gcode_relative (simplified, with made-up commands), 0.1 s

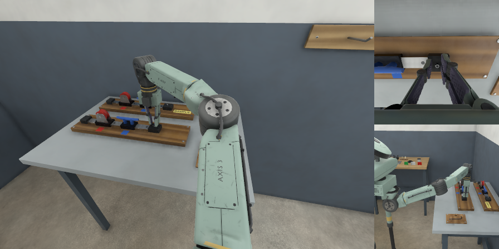R 725 397 69, 0 0 -100, 18 -98 0, 20. Base. Camera 238 33 467, 75 31 -58, 38 -93 0

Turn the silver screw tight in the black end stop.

G91 G1 X0.2 Y0.0 Z0.9 A0.0 B0.0 C0.4 S20.0
